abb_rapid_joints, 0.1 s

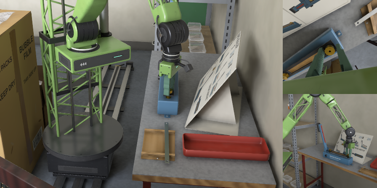R joints 0 35 110 0 35 149, 793 0 83, 0 0 -100, 51 -86 -1, 36. Torso joints 560. Base. Camera 1802 -841 757, -72 51 -46, 57 82 2
MoveAbsJ [0.1,35.1,110.4,0.4,34.8,148.8], vmax, fine, tool0;
g_MoveTo 36.0;
Set_torso [559.8];
Set_base [0.0,0.0,0.0];

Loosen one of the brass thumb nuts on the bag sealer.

g_MoveTo 15.0;
